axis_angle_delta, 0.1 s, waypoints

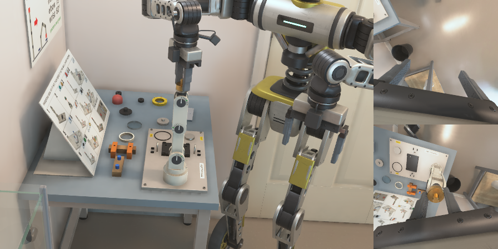R 448 -181 354, -1 0 -100, 48 88 0, 35. L 529 235 353, 0 0 -100, 0 100 0, 110. Base. Camera 1469 452 936, -74 -44 -51, -55 83 8

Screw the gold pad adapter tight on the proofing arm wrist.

right position: 0.1 -0.1 0.3; rotation: 0.00 0.00 -1.00 39.8; gripper: 2.2
left position: -0.1 0.0 -0.1
base: 0.0 0.0 0.0
